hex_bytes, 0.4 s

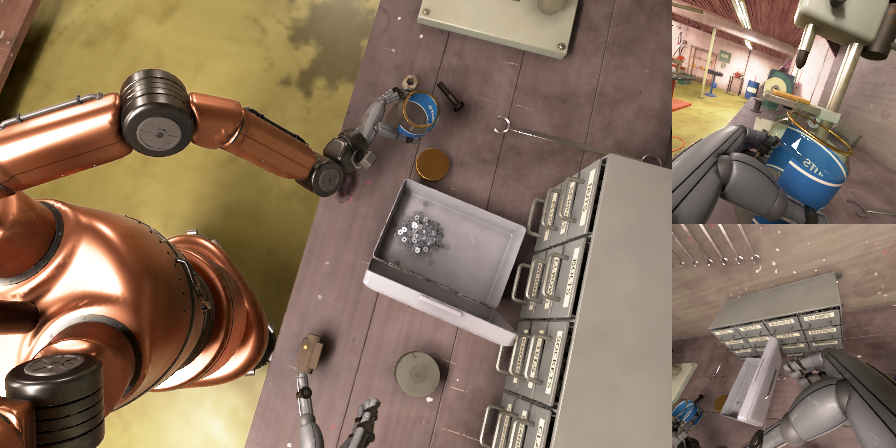R -2 632 -81, 15 44 89, 83 42 -35, 81, tips 13 -10 103, 18 89 104, 3 90 105, -11 90 102. L 139 917 383, 94 32 9, 4 16 -99, 73, tips 14 5 105, 17 -81 105, 3 -81 106, -11 -82 102. Camera 1015, -1 98 19, 100 1 0

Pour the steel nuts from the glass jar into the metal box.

8008008008008008000008008008008008008008008008008008008006406BD84396C9925D14787F38057F7800800800800800800800800800
